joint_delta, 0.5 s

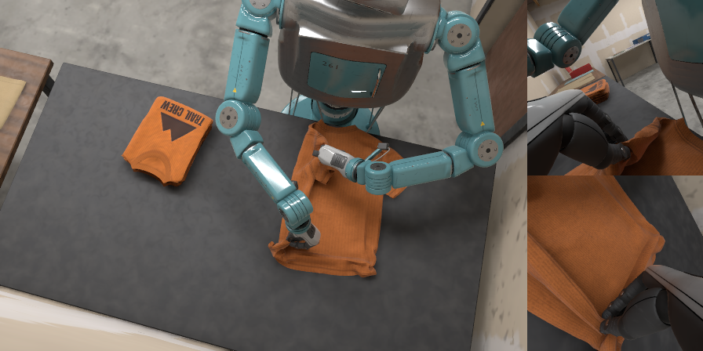R joints 69 7 -63 62 52 -78 -39, 579 -52 44, 16 -44 -89, 18 89 -41, 0, tips 15 38 126, 20 51 126, 5 49 126. L joints 56 31 -70 104 103 -59 -37, 318 -11 78, -37 -24 -90, 8 95 -28, 0, tips 14 -36 125, 20 -50 125, 4 -49 125. Torso joints 308. Base. Camera 876 -43 1528, -30 -8 -95, -21 98 -2

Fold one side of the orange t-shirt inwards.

R502465461467462504491500t502522492i499488495m500493496 L424525530440567502385500t503481493i500513494m500506497 B500500500
